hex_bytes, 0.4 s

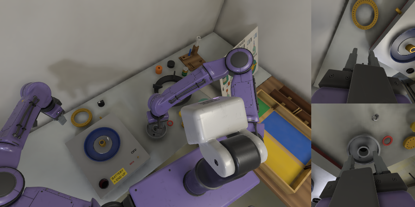R 46 875 397, 0 100 0, 97 0 25, 55. L -393 779 372, 0 100 0, 89 0 -46, 34. Base. Camera 950, 4 86 51, 100 -5 0

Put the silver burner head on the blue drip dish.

8007FD8148008008006A3800800800800800800A3A800800800
